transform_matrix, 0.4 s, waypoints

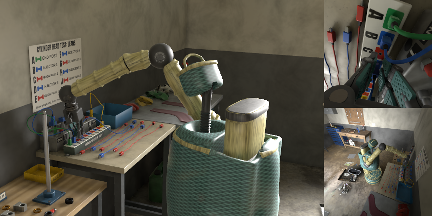R 734 56 878, 7 -32 -95, 98 20 0, 15. Base. Camera -655 1433 1561, 52 -81 -27, -84 -55 2
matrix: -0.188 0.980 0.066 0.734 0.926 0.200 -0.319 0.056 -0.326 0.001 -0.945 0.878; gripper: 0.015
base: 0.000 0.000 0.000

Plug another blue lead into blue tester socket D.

matrix: -0.183 0.981 0.064 0.734 0.925 0.194 -0.326 0.057 -0.333 -0.001 -0.943 0.862; gripper: 0.000
base: 0.000 0.000 0.001
